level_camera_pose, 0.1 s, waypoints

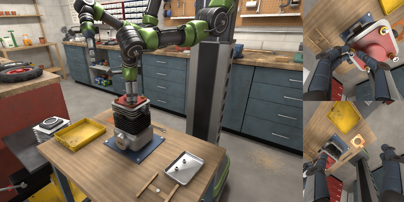R -282 164 833, 0 100 0, -28 0 96, 126, tips 0 -75 146, 12 74 147, -12 74 147. L -92 295 627, -4 100 -2, -21 1 98, 16, tips 0 16 144, 12 -18 146, -12 -17 147. Base. Camera 549, -2 44 90, 100 4 0
R429541458500600500472500596126t500500500i500500500m500500500 L477574407496600498479501598016t500500500i500500500m500500500 B500500500

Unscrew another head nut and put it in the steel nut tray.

L477574407496600499488500599019t500502501
